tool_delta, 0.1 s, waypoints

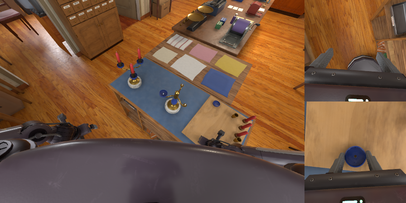R 344 749 116, 21 93 32, 84 0 -54, 53. L -377 621 145, -16 95 26, 86 1 51, 110. Base. Camera 1543, 0 87 48, 100 0 0

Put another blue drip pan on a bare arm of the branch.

R510497486501499500497 L500500500 B500500500
